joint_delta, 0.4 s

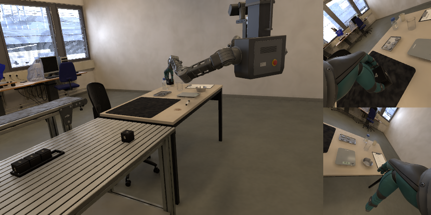R joints 59 40 -37 106 45 -98 39, 596 -225 1109, 0 0 -100, 100 0 0, 96, tips 15 -12 123, 21 106 124, 4 106 125, -13 107 122. L joints 59 34 -39 69 37 -74 28, 729 339 992, 0 -1 -100, -98 -18 0, 44, tips 15 -16 124, 24 -75 125, 6 -75 126, -10 -43 56. Torso joints 348. Base. Camera -1248 1309 1376, 88 -38 -28, -42 -90 -8

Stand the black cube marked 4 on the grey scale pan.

R500500500500500499500500 L500501501501501500500485t502471493i499515497m499514495r500500500 B554425467
